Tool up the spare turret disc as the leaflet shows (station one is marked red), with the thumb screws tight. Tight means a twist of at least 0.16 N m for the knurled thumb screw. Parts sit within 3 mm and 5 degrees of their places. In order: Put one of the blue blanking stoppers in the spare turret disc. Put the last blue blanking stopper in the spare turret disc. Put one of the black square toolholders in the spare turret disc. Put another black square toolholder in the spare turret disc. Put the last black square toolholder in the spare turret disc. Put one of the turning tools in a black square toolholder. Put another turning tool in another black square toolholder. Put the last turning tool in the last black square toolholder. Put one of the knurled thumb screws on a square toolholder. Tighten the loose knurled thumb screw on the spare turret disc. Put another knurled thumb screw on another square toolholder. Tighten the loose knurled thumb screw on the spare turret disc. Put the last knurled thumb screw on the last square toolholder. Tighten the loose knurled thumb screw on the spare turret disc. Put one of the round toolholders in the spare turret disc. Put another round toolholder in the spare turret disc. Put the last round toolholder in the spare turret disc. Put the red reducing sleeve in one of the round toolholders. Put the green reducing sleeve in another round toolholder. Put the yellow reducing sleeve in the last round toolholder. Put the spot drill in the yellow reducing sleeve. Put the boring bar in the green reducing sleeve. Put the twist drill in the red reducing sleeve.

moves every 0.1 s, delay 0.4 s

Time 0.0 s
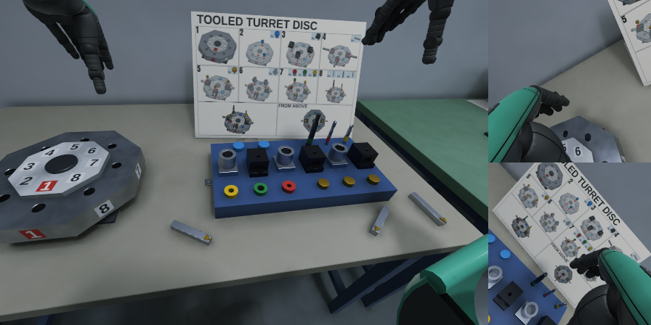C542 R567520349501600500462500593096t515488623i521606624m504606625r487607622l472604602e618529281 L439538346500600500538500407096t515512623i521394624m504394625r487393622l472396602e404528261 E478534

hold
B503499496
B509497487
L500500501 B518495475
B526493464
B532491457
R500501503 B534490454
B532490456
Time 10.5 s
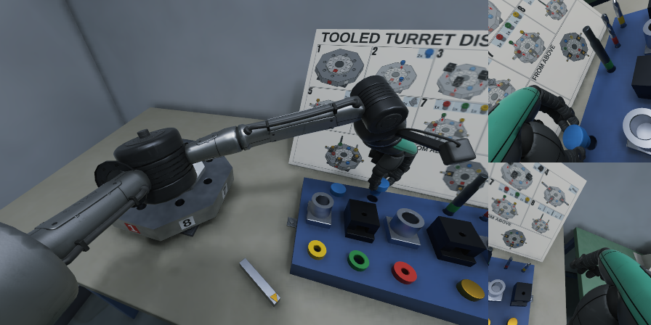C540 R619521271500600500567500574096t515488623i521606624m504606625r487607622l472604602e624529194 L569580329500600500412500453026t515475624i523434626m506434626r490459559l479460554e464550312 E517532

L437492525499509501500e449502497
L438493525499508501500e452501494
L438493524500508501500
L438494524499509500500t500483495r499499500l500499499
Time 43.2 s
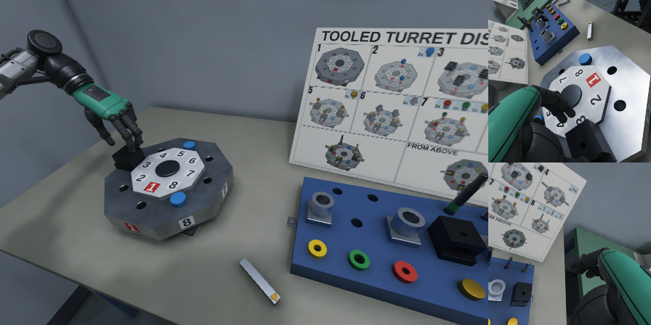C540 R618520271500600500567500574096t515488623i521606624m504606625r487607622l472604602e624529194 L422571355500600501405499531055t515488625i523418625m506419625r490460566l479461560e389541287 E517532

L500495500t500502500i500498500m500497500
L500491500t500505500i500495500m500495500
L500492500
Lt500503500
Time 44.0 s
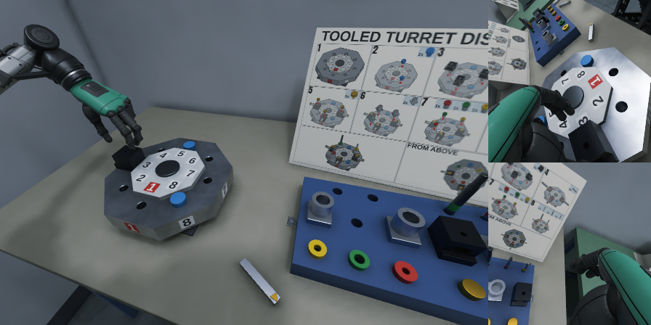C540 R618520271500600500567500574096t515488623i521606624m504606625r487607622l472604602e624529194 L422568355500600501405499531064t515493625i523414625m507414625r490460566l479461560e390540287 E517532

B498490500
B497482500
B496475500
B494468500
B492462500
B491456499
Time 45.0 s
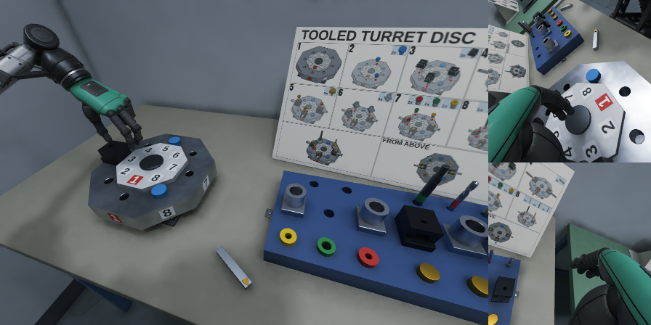C540 R619520271500600500567500574096t515488623i521606624m504606625r487607622l472604602e625529194 L422568355500600501405500531064t515493625i523414625m507414625r490460566l479461560e390540287 E517532

B489440499
B489440500
B489440500
B489442499
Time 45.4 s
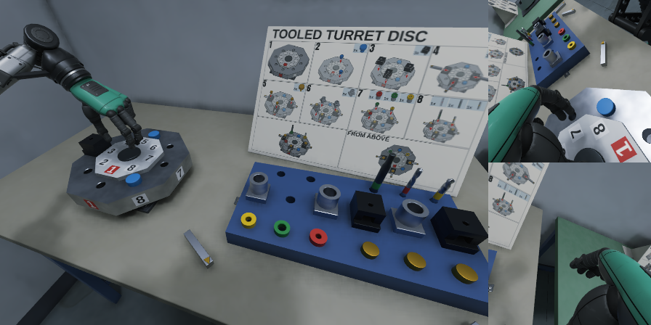C540 R618520271500600500567500574096t515488623i521606624m504606625r487607622l472604602e624529194 L422568355500600501405499531064t515493625i523414625m507414625r490460566l479461560e390540287 E517532

B489445499
B490448500
B491453500
B492458500
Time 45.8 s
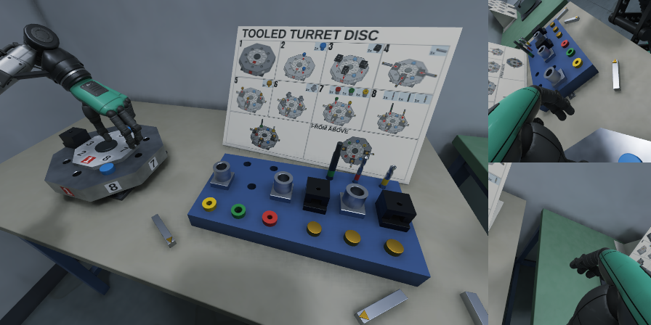C540 R618520271500600500567500574096t515488623i521606624m504606625r487607622l472604602e624529194 L422568355500600501405499531064t515493625i523414625m507414625r490460566l479461560e390540287 E517532

B493465500
B495471500
B496479499
B497486500
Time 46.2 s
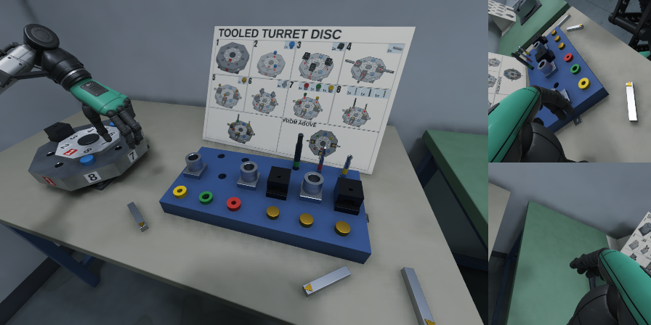C540 R618520271500600500567500574096t515488623i521606624m504606625r487607622l472604602e624529195 L422568355499600501405499531064t515493625i523414625m507414625r490460566l479461560e389540287 E517532

B499493500
hold
hold
hold
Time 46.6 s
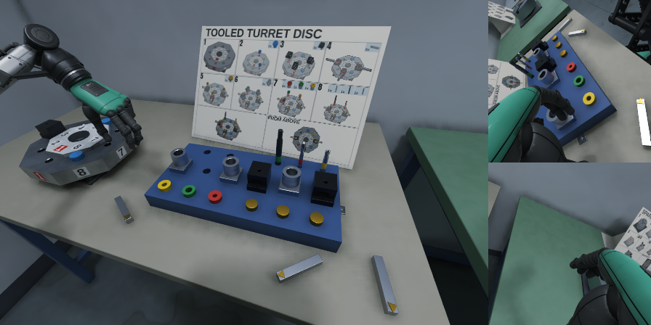C540 R618521271500600500567500574096t515488623i521606624m504606625r487607622l472604602e624529195 L422568355499600501405499531064t515493625i523414625m507414625r490460566l479461560e389540287 E517532

hold
hold
L512499498500494500500
L525500497500486500500
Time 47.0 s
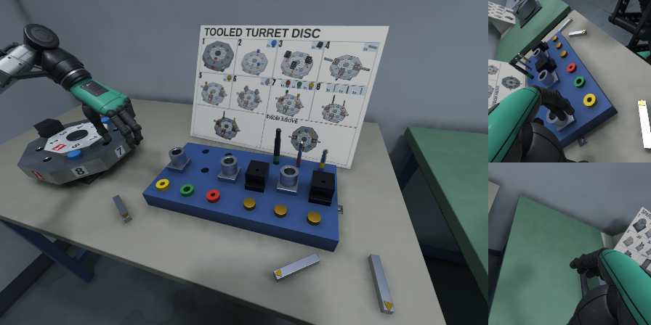C540 R618520271500600500567500574096t515488623i521606624m504606625r487607622l472604602e624529194 L422568355500600501405499531064t515493625i523414625m507414625r490460566l479461560e390540287 E517532

L539500495500478500500
L549499493500473499500
L557499492500470499500
L560499492500468499500
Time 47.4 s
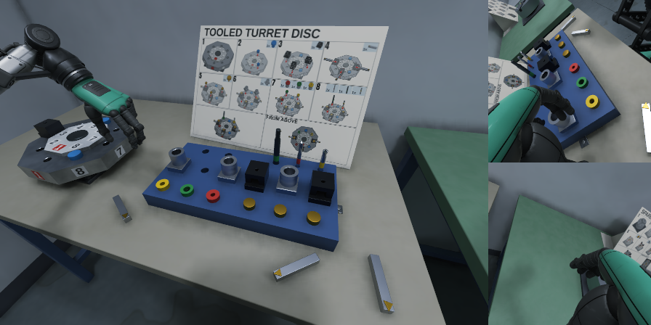C540 R618520271500600500567500574096t515488623i521606624m504606625r487607622l472604602e624529194 L427568354499600501403499522064t515493625i523414625m507414625r490460566l479461560e388540285 E517532

L560499492500467499500
L561499492501467499500
L561499492501467499500
L561499492501467499500e516502522
